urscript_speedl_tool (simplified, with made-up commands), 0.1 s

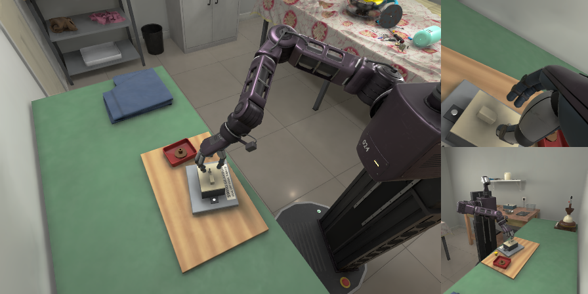R -12 609 420, -2 99 -14, -98 -5 -17, 32, tips 12 17 104, 20 62 105, 5 62 105, -8 34 55, -18 32 50. Camera 738, 2 77 63, 100 -3 0

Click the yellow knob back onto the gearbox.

speedl(in_tool([-0.219, -0.020, -0.026, 0.03, -0.22, -0.06]), a=5)
rq_move(152)
set_thumb([0.000, 0.000, 0.000])
set_index([0.000, 0.000, 0.000])
set_middle([0.000, 0.000, 0.000])
set_ring([0.000, 0.000, 0.000])
set_little([0.000, 0.000, 0.000])
